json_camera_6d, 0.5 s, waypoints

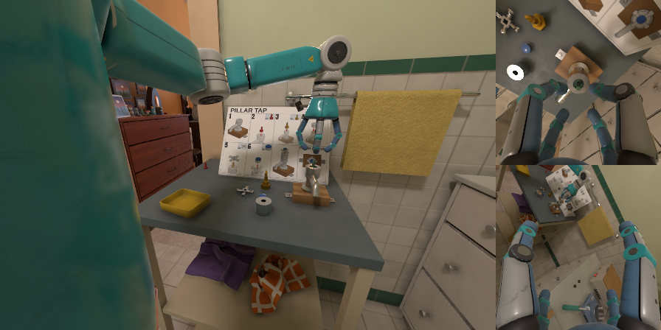R 452 -128 -258, -13 8 99, 97 -17 15, 126, tips 0 -73 123, 72 0 123, 0 72 123, -72 0 123. L 189 -50 456, -1 94 33, 35 -31 88, 42, tips 0 28 123, 27 0 123, 0 -28 123, -27 0 123. Head 55 19. Camera 267, 0 -94 -33
{"right": {"position": [0.452, -0.128, -0.258], "rotation": [-0.179, -0.982, 0.055, 0.975, -0.169, 0.145], "gripper": 0.126, "thumb": [0.000, -0.073, 0.123], "index": [0.072, 0.000, 0.123], "middle": [0.000, 0.072, 0.123], "ring": [-0.072, 0.000, 0.123]}, "left": {"position": [0.189, -0.050, 0.456], "rotation": [-0.936, -0.123, 0.329, 0.351, -0.306, 0.885], "gripper": 0.042, "thumb": [0.000, 0.028, 0.123], "index": [0.027, 0.000, 0.123], "middle": [0.000, -0.028, 0.123], "ring": [-0.027, 0.000, 0.123]}, "head": [0.952, 0.340]}

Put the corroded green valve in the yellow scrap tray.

{"right": {"position": [0.451, -0.128, -0.258], "rotation": [-0.178, -0.982, 0.054, 0.975, -0.169, 0.145], "gripper": 0.126, "thumb": [0.000, -0.073, 0.123], "index": [0.072, 0.000, 0.123], "middle": [0.000, 0.072, 0.123], "ring": [-0.072, 0.000, 0.123]}, "left": {"position": [0.188, -0.022, 0.466], "rotation": [-0.937, -0.122, 0.328, 0.350, -0.306, 0.885], "gripper": 0.023, "thumb": [0.000, 0.018, 0.123], "index": [0.020, 0.000, 0.123], "middle": [0.000, -0.020, 0.123], "ring": [-0.021, 0.000, 0.123]}, "head": [0.952, 0.339]}
